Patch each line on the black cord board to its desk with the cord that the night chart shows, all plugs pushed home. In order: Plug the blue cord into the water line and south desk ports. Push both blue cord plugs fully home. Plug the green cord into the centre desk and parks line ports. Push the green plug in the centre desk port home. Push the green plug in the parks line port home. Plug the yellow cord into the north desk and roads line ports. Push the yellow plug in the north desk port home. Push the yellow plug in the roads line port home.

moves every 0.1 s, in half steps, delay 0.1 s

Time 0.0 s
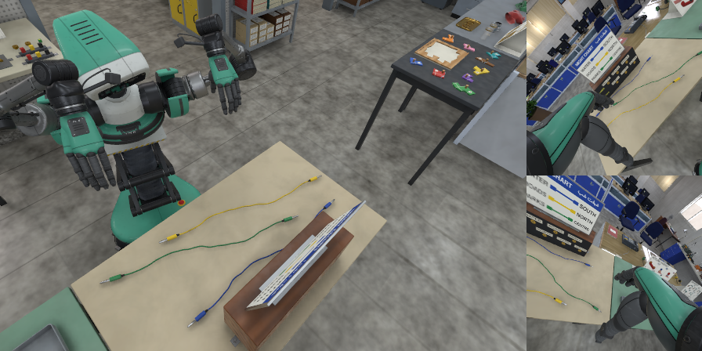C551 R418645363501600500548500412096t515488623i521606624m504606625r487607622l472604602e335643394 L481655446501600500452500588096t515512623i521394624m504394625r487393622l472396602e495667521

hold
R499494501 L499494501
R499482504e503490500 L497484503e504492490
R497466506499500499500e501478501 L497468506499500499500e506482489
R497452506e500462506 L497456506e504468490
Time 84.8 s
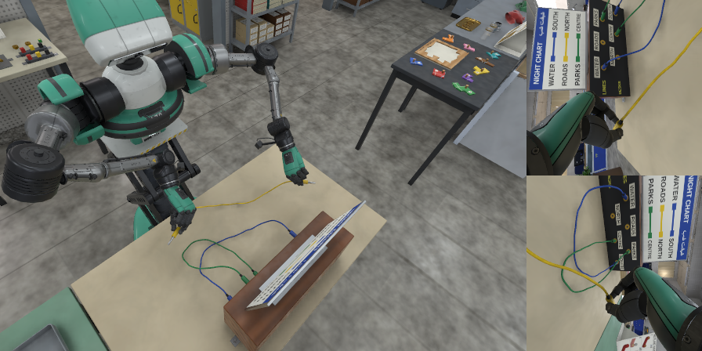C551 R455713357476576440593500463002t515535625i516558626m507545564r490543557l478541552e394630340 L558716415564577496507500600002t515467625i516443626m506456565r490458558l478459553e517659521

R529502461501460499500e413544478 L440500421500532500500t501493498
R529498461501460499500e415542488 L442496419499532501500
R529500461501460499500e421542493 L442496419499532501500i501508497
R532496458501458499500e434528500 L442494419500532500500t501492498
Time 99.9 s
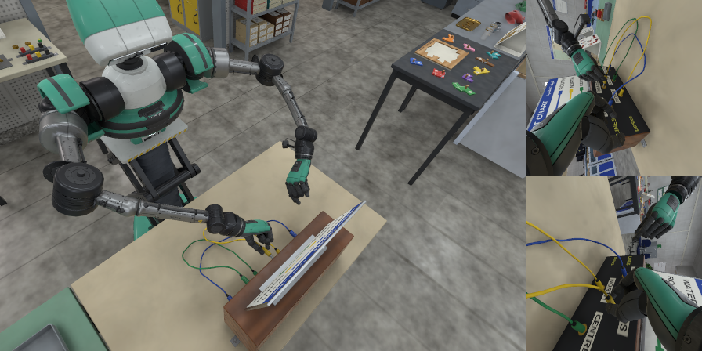C551 R524718345543578455572500570002t515535625i516558626m507545564r490543557l478541552e410646344 L557713394546577455570500572019t515477624i515429626m507456574r490460566l479461559e522661506

R503498497
hold
hold
hold
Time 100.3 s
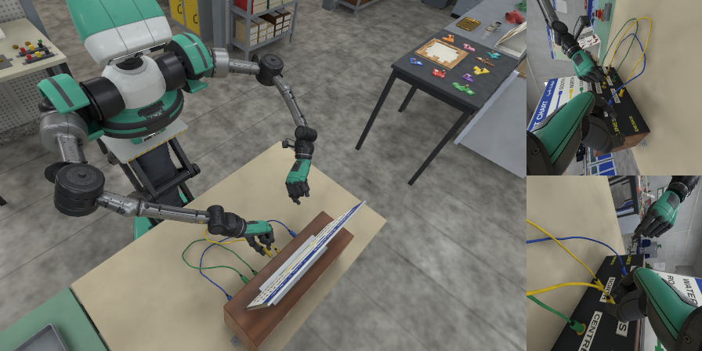C551 R524718345543578455572500570002t515535625i516558626m507545564r490543557l478541552e411647344 L557713394546577455570500572019t515477624i515429626m507456574r490460566l479461559e522661506

hold
Rt501507498i501494499
Rt500502499i500498499
Rt500499500i500501500
Rt500498500
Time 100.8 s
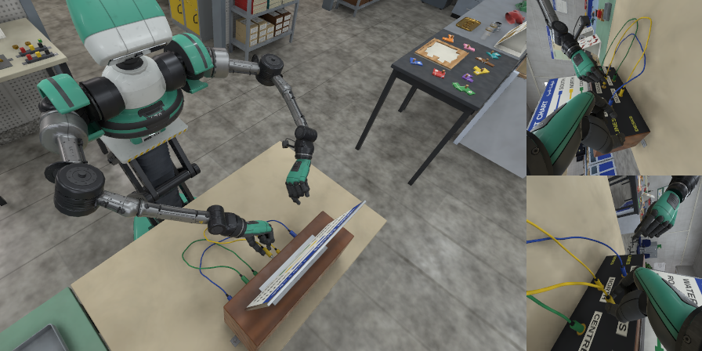C551 R524718345544578455572500570003t515534625i516559626m507545564r490543557l478541552e411647344 L557713394546577455570500572019t515477624i515429626m507456574r490460566l479461559e522661506

Rt500498500i500502500
Rt500498500i500502500
Rt500495500i499506500m500500502r500499502l500499501
Rt500496499i499505499m500501503r500498503
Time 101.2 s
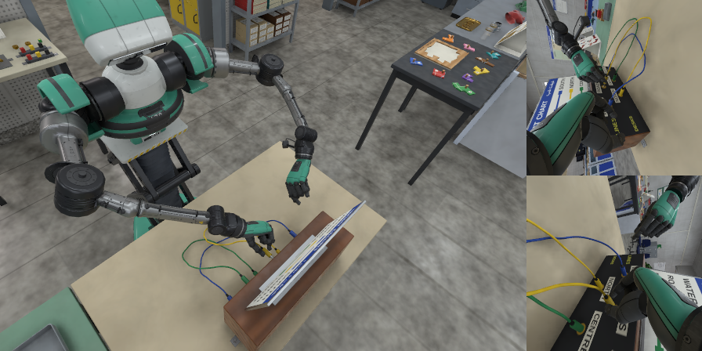C551 R524718345544578455572500570007t515531625i516561626m507545565r490542557l478541552e411647344 L557713394546577455570500572019t515477624i515429626m507456574r490460566l479461559e522661506

Rt500498499m499499506r500498504l501498503
Ri500501499m499499504r500498504l501498503
Rl501498503
R497500500i500499500m500500502r500500502l501499503
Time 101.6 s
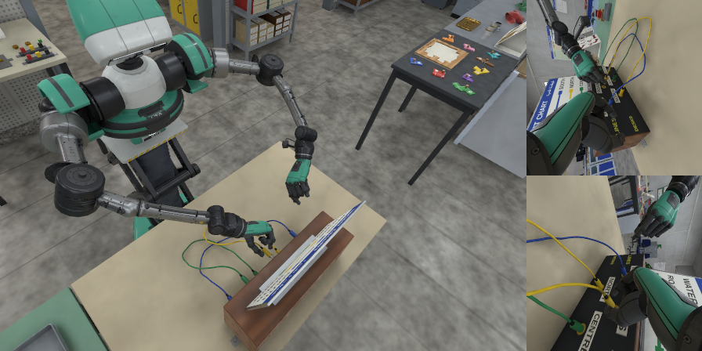C551 R524718345543578455572500570011t515529624i515565625m506544570r490540562l479539555e411647344 L557713394546577455570500572019t515477624i515429626m507456574r490460566l479461559e522661506

R494500503m500500502r500500502
R490502507m500500502r500500502
R488502513m500500502r500500502l500500501
R483504514m500500502
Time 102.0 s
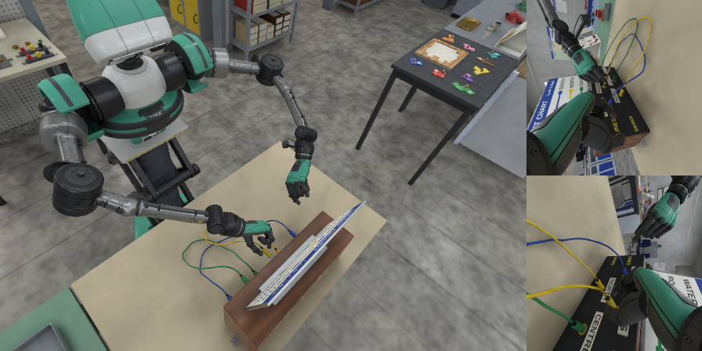C551 R523718346543578455572500570011t515529624i515565625m506544572r490540565l479538558e410646344 L557713394546577455570500572019t515477624i515429626m507456574r490460566l479461559e522661506

R486502514l500501501
R490502510m500500501
R496500504l500501501
hold
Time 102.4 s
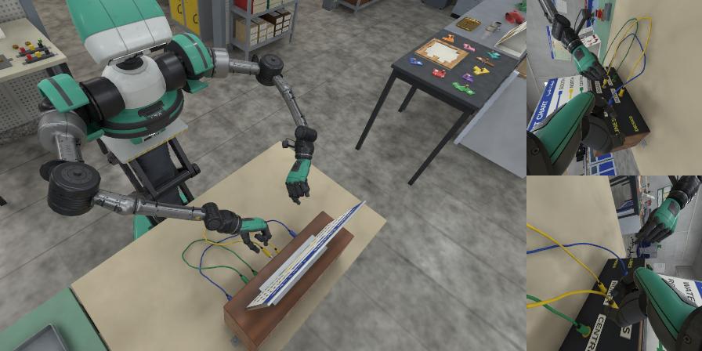C551 R521719348544578455572500570010t515529624i515564625m506544574r490540566l479539559e409644343 L557713394546577455570500572019t515477624i515429626m507456574r490460566l479461559e522661506

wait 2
R500502500t499502500i500498500
R497504500t500504500i501495500
hold
Rt500504500i500495500
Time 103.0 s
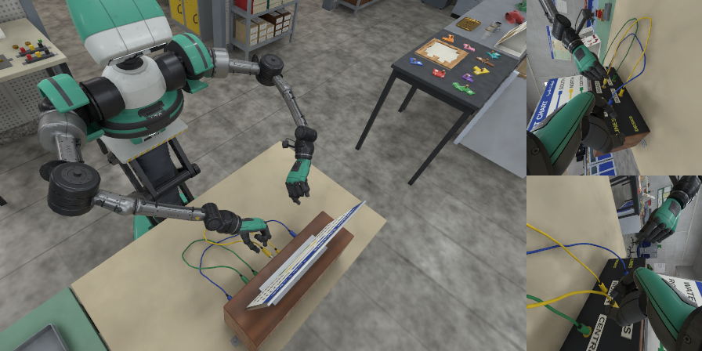C551 R521719348544578455572500570006t515531624i516561625m506544574r490540566l479539559e409645343 L557713394546577455570500572019t515477624i515429626m507456574r490460566l479461559e522661506

R500500500t500503500i500495500
Rt500503500i500495500
Rt500504500i501495500
Ri501495500
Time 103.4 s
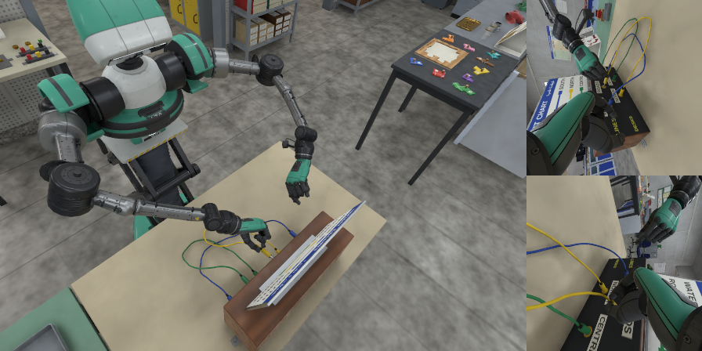C551 R521719348544578455572500570000t515535624i516556626m506544574r490540566l479539559e409645343 L557713394546577455570500572019t515477624i515429626m507456574r490460566l479461559e522661506

R501498499t500504500i501495500
R504496498t500502500i500497499
R508496494t500506498i501493497m500500499r500501499l500500499
R511496488t500509497i501491497m500500497r500500497l500500497
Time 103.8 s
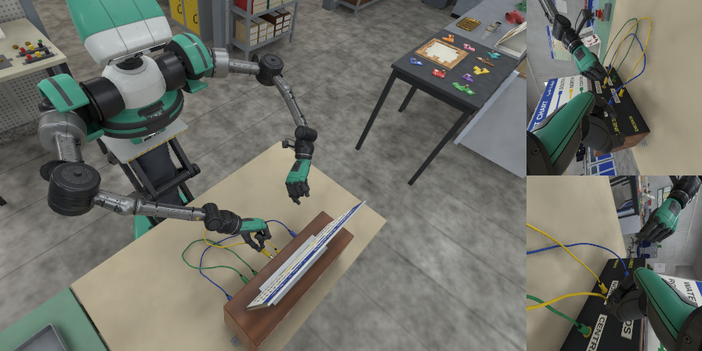C551 R521719348543578455572500570000t515536625i517552626m506544574r490540566l479539559e409645343 L557713394546577455570500572019t515477624i515429626m507456574r490460566l479461559e522661506

R511500486t500511497i501492497
R512500484m500500497r500500497
R515502478m500500497r500501498l501501498
R517502477m500500497r500501498 L503502497500500500500
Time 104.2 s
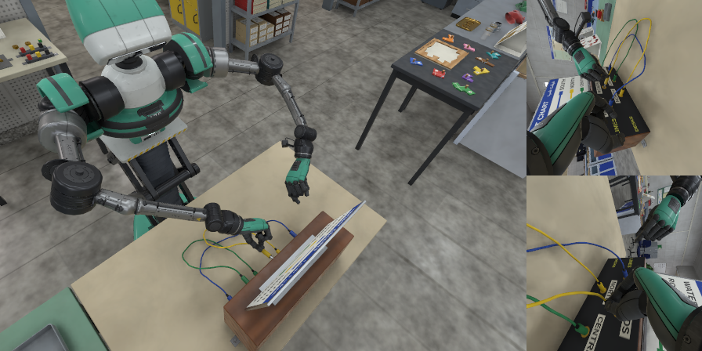C551 R522718347543579456572500570000t518537625i518546624m506544570r490540562l479539557e410645344 L556712394546577455570500572019t515477624i515429626m507456574r490460566l479461559e522661506

R515502476
hold
Rt497512497r499501499l500500499
hold
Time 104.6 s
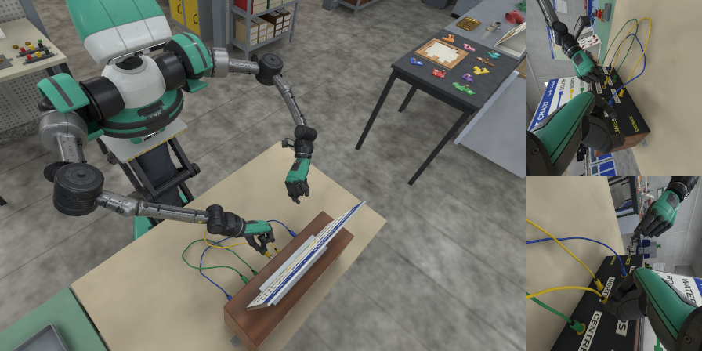C551 R524718345544578456572500570000t517536625i517546624m506544568r491541561l479540555e410647344 L557713394546577455570500572019t515477624i515429626m507456574r490460566l479461559e522661507

Rt499513497m500500499
R503510491i501494498
R508510489
R511510483t499513496
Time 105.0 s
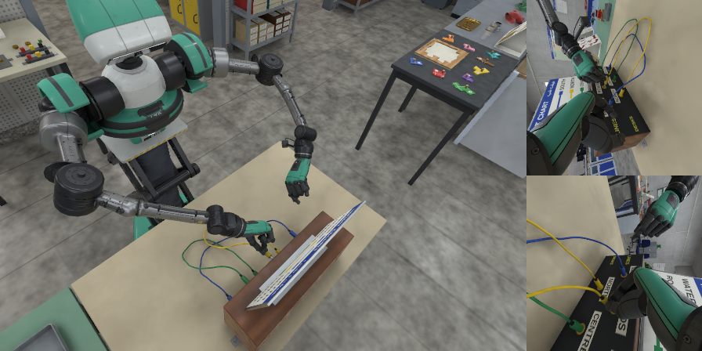C551 R524717345544578455572500570000t517537626i517547624m506544567r490541560l479540554e410647344 L557713394546577455570500572019t515477624i515429626m507456574r490460566l479461559e522661506

R514512480
R512512481
hold
R500512494
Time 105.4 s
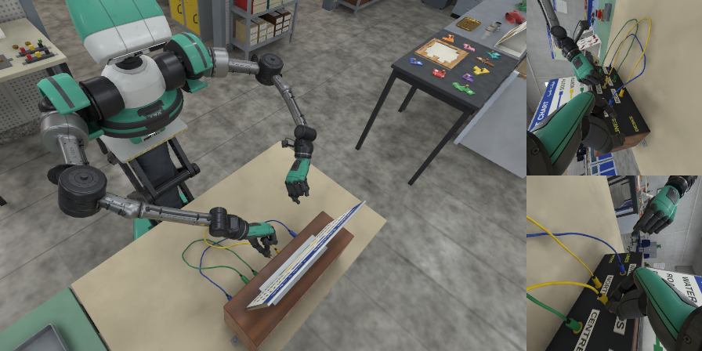C551 R526717343544578456572500570000t516538626i517548625m506544567r490541560l479540554e411649344 L557712394546576455570500572019t515477624i515429626m507456574r490460566l479461559e522661507

R493514504499502501500e501482501
R490514507e501478501
Re501488501
hold
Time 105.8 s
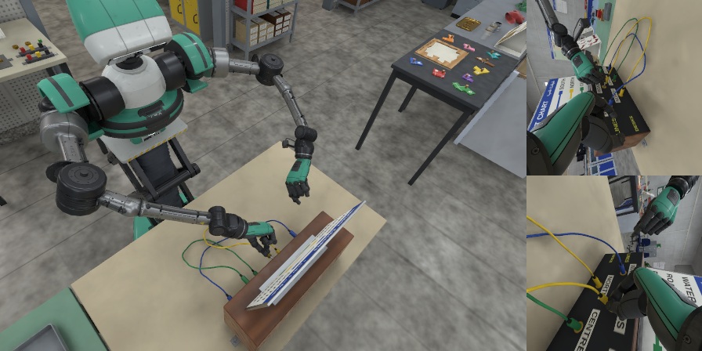C551 R526717343544577454572500569000t516538625i517549625m506544567r490541560l479540554e411646344 L557713394546577455570500572019t515477624i515429626m507456574r490460566l479461559e522661506

hold
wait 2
Rt500506498i501497499m500500502r500500501l500500501
Rt500498499i499508501m500500505r500499503l501499502
Rt500492499i498515501m500500506r500498504l501498503
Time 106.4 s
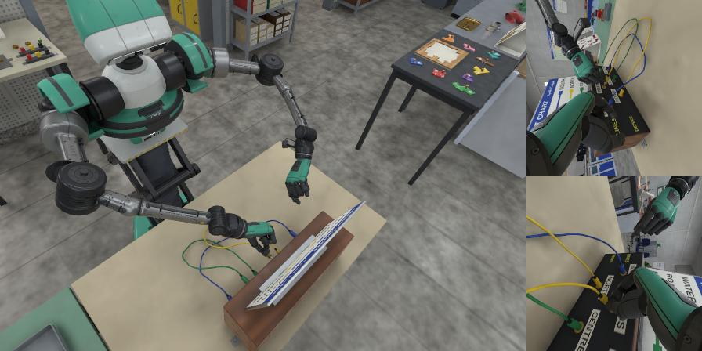C551 R525717344544577454572500569000t515538625i517549625m506544567r490541560l479540555e411646344 L557713394546577455570500572019t515477624i515429626m507456574r490460566l479461559e522661506

Rt499492499i497519501m500500505l500498503
R497512503i498519500r500500502l500500502
Rt500497500i500507498r500500502
Ri500499499l500501501
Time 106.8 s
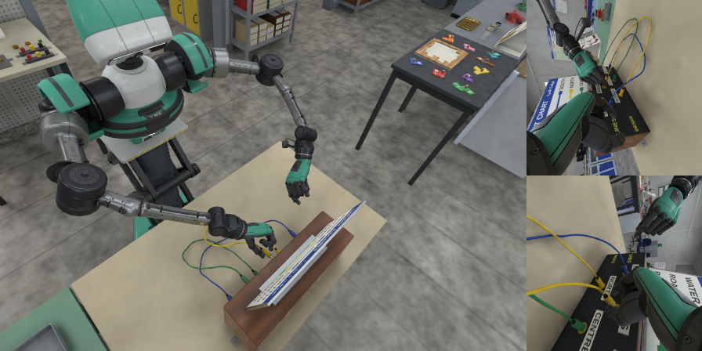C551 R525719344543578455572501569011t515530624i515568626m506544574r490540564l479539558e412647344 L557713394546577455570500572019t515477624i515429626m507456574r490460566l479461559e522661507

Ri500496500l500500501
hold
Ri500498500
hold
hold
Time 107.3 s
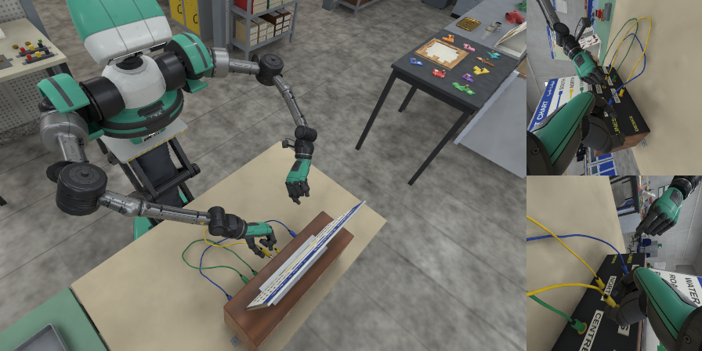C551 R525719344543578455572500569010t515529624i515565626m506544574r490540566l478539559e412646344 L557713394546577455570500572019t515477624i515429626m507456574r490460566l479461559e522661506

R497500503
R494498506
R487498510
R483498514e491492495
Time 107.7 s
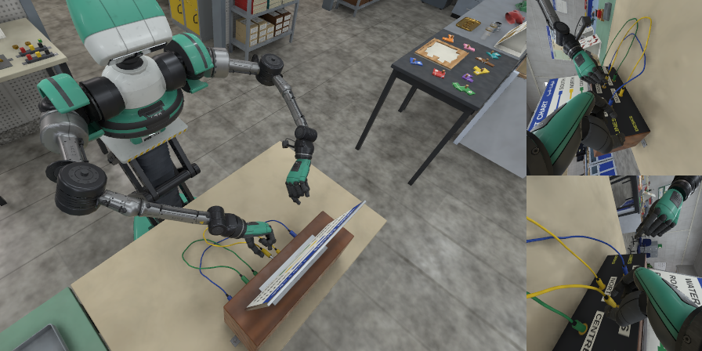C551 R524719345543578455572500569010t515529624i515564625m506544574r490540566l478539559e411646344 L557713394546577455570500572019t515477624i515429626m507456574r490460566l479461559e522661506

R481502517e483498492
R481504517e486504492
R486510509e489506495
R493516499
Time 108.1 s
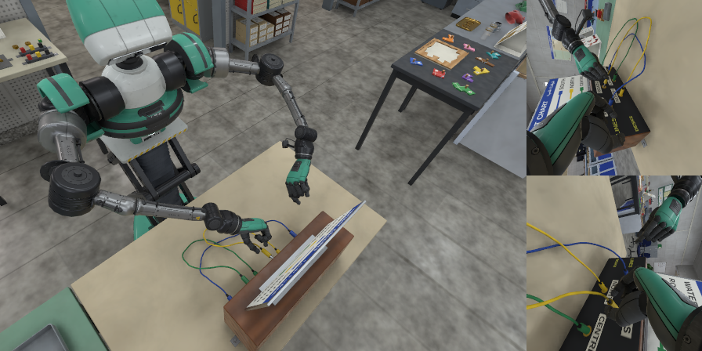C551 R521719348543578455572500569010t515529624i515564625m506544574r490540566l478539559e409645343 L557713394546577455570500572019t515477624i515429626m507456574r490460566l479461559e522661506

hold
R499506499
hold
hold
hold
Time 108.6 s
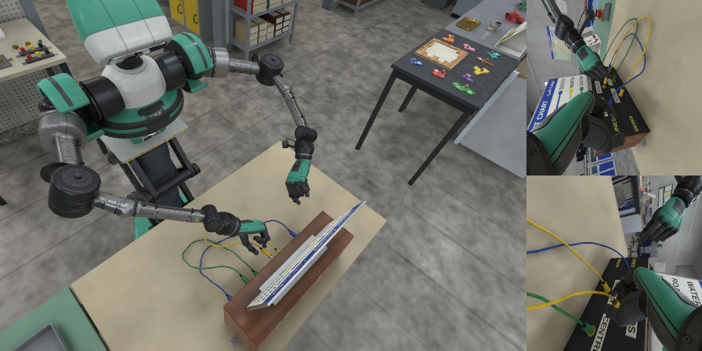C551 R520721348543578455572500569010t515529624i515564625m506544574r490540566l478539559e408646343 L557713394546577455570500572019t515477624i515429626m507456574r490460566l479461559e522661506

R501498501t500504500i500496500
R503496503
Rt500504500i501496500
Rt500504500i501495500
Rt500504500
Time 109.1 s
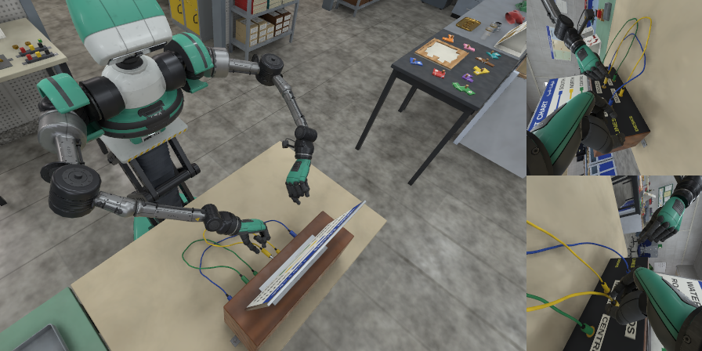C551 R520721348543578455572501569004t515533624i516561625m506544574r490540566l478539559e409646343 L557713394546577455570500572019t515477624i515429626m507456574r490460566l479461559e522661506

Rt500504500i500496500
Rt500504500i500495500
R500498500t499504500
R501492501t499501500i500498500
